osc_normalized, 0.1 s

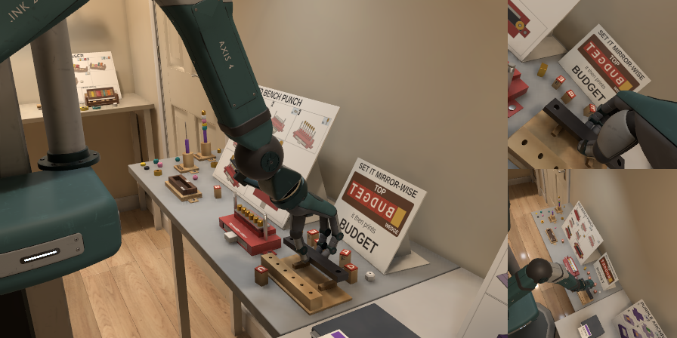R 60 545 54, 1 0 -100, 1 100 0, 19, tips 15 29 124, 21 62 126, 4 63 125. Base. Camera 679 99 474, -84 44 -32, 48 88 -3

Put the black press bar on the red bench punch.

[-0.002, -0.031, 0.087, 0.000, 0.000, 0.000, 0.91, 0.000, 0.000, 0.000, 0.000, 0.000, 0.000, 0.000, 0.000, 0.000, 0.000, 0.000, 0.000]
